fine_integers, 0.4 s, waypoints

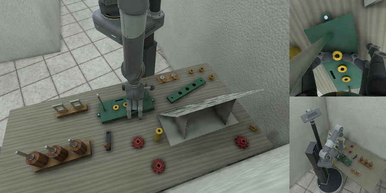R 229 277 39, -1 -2 -100, 77 64 -2, 26, tips 0 -26 158, 30 95 176, 0 22 159, -30 100 174. Base. Camera 540 627 781, -42 -38 -83, -67 74 0
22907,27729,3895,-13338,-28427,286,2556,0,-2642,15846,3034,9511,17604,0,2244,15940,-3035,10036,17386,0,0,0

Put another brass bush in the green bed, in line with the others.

22887,27718,2261,-13336,-28425,297,1113,0,-1088,15123,3034,9472,17621,0,-9,14818,-3034,9527,17598,-23,0,1
